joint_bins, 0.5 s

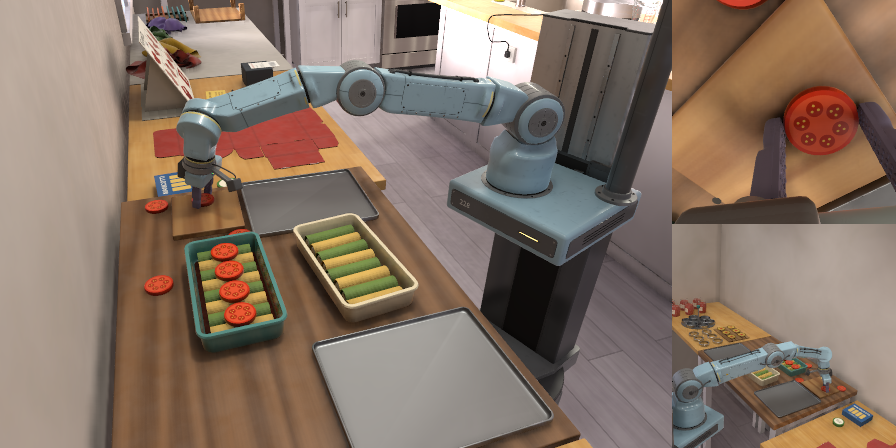R joints 29 73 5 33 -32 75 5, 726 -361 28, 12 -16 -98, -77 -64 1, 50. Torso joints 555. Camera 1093 632 616, -51 -67 -54, -79 61 0

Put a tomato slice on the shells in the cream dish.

128 106 128 157 131 120 136 175 128
